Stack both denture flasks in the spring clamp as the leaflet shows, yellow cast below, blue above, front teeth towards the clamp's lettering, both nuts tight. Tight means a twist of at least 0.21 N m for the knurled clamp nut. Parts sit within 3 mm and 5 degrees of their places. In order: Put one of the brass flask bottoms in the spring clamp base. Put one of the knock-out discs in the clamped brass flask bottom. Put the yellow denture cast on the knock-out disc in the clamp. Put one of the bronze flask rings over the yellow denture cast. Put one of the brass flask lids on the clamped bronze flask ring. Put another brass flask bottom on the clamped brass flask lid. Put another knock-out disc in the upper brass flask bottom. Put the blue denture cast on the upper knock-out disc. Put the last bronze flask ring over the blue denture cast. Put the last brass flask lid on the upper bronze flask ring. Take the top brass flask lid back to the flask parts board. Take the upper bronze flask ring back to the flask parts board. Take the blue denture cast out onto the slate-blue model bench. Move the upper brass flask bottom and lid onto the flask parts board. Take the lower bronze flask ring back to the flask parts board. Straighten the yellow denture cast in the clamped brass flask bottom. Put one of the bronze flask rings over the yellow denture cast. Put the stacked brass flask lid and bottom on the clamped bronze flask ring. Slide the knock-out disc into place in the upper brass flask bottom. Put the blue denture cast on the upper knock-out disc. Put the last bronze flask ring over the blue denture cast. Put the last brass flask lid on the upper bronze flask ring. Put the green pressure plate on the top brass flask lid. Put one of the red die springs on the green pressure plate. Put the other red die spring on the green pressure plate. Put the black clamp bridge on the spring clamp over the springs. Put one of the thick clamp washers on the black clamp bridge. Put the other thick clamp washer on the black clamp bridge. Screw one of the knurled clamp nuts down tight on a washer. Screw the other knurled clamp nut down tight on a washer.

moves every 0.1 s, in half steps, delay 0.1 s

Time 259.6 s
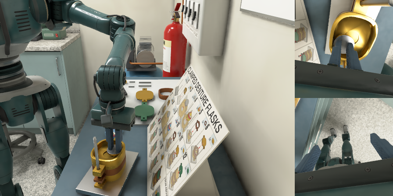C526 R388535374500600500423500436110e315492357 L477609389499600500404499527013e479536462

L496504496
L492504494
L490504493
L489504494
L489504494
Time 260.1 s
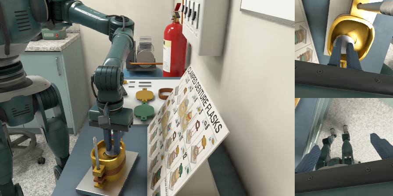C526 R388535374500600500423500436110e315492357 L475609388500600500404500527013e478536461

L489504494
L492504494
L492506494
L493506495
hold
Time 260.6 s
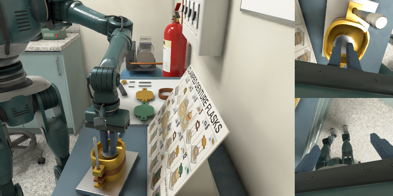C526 R388534374500600500423500436110e315492357 L473609386500600500404500527013e477536459

hold
hold
L494506500
hold
L494506500
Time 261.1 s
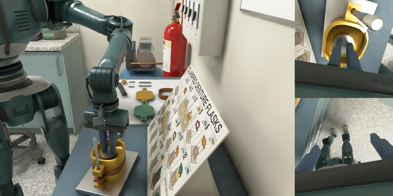C526 R388534374500600500423500436110e315492357 L473609386500600500404500527013e477536459

L496502498
hold
hold
hold
L500488500500500500535
L497474500500502500500
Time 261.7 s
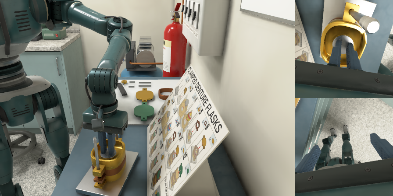C526 R388534374500600500423500436110e315492357 L472610386500600500404500527013e476537459

L479458503500512500500
L457450513500524500500
L441454533500540500500e519470523
L436466554499554499500e526472536
L446490574499562499500
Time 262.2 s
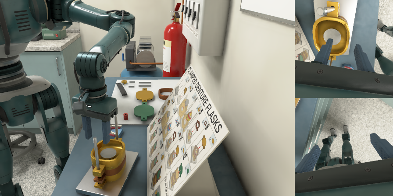C526 R388534374500600500423500436110e315491357 L463599389500600500410500544048e479531462

L461510588501566499500
L478524588503568500500
L492534589501568501500
L507540587500568500500
L520542583500568500500
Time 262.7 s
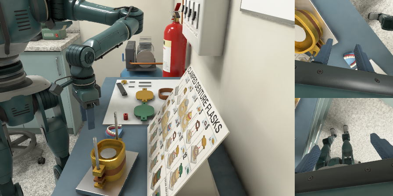C526 R388535374500600500423500436110e315491357 L454602412500600500454500589048e487530478

L534544581500566500500
L548542573499562499500
L560534556499554499500
L565524538501542499500e504488545
L553512519501528499500
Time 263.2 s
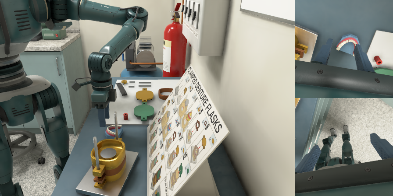C526 R388534374500600500423500436110e315491357 L465613433500600499513501599048e490531499

L534504507500516500500
L515502502
hold
hold
hold
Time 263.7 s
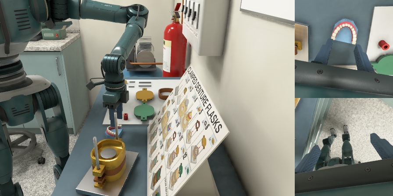C526 R388535374500600500423500436110e315491357 L473615435500600500527500596048e491529502

hold
hold
hold
L499498499
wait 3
L501508501500502500528
L500514503
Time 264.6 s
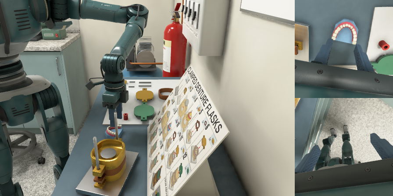C526 R388535374500600500423500436110e315491357 L473614435500600500526500596048e491529502

L499510501
L500506500501500499500
L500520500
L500534500
L500532500
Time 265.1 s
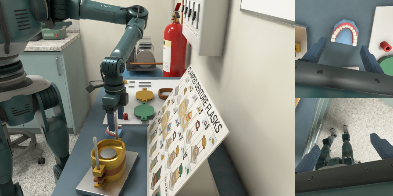C526 R388535374500600500423500436110e315491357 L473618435501600500528499596076e490531501

L500524500
L500512500
L500504500
hold
hold
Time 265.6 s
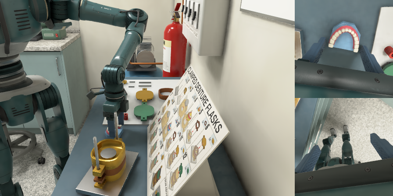C526 R388535374500600500423500436110e315491357 L473624436501600501528499596076e490533500

L500500500500500500460
L500500500500500500460
L500500500500500500460
L500500500500500500460
L500496500500500500490
L500486500500500500490
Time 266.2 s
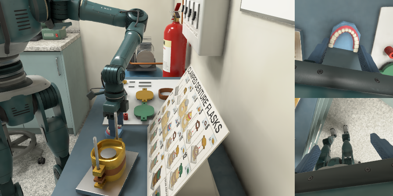C526 R388535374500600500423500436110e315491357 L473624436501600501528499596063e490533500

L499470496500500500490
L495448486
L488428473
L479424451
L474430431e499472441
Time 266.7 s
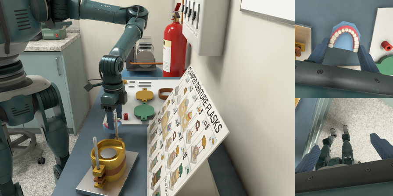C526 R388535374500600500423500436110e315491357 L471612432501600500527500596063e491529499

L472442417
L471454410
L474464404499500501500
L483470399
L498482398
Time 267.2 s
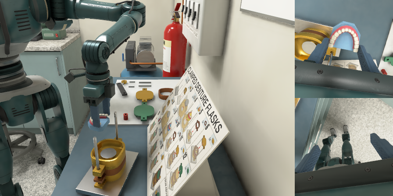C526 R388534374500600500423500436110e315491357 L464598409500600500527499596063e488525478

L515494402
L541510424
L561520451
L555520477
L537512490
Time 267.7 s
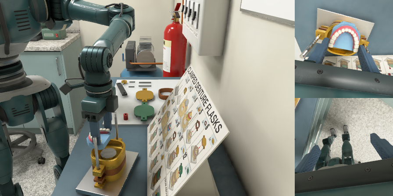C526 R388535374500600500423500436110e315491357 L471597386500600501527499596063e479527459

L520506498
hold
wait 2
L500500500
hold
hold
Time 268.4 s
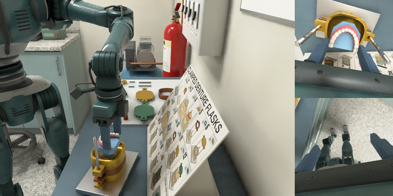C526 R388535374500600500423500436110e315491357 L476599385501600500527500596063e478528459

L500502500500502500500
L500514500
L500526500
L500524500
L500514500
L500506500
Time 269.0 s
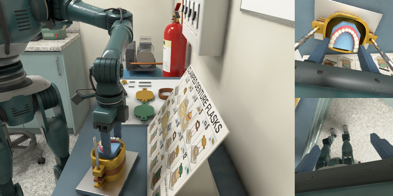C526 R388535374500600500423500436110e315491357 L476603385501600500528500596063e477530458

L500504500
hold
hold
hold
L500500500500500500510
L500500500500500500506
